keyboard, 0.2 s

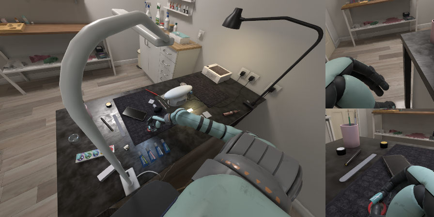R -20 533 318, -54 71 -46, -64 0 76, 0, tips 15 29 90, 16 45 91, 5 36 59. L -458 461 -25, 37 82 44, 76 0 -64, 17, tips 13 -24 104, 20 -54 105, 6 -54 106. Base. Head -40 41. Camera 578, 8 74 67, 99 -11 0

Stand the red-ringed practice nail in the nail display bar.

R> a42 s22
